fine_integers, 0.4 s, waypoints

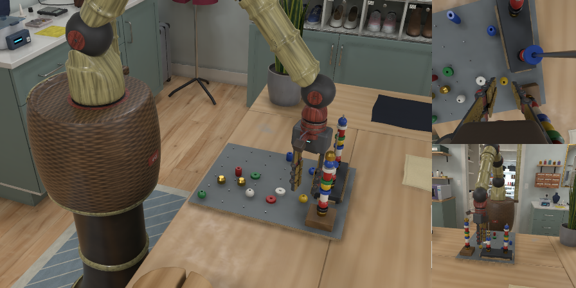R 673 -19 74, -1 0 -100, 98 -18 -1, 37. Base. Camera 800 -1042 833, -30 79 -53, 94 35 0
67298,-1864,7394,-24128,-20021,117,3708,0,0,0

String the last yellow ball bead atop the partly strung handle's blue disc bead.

67343,-1886,3999,-24049,-20128,35,2008,4,4,1
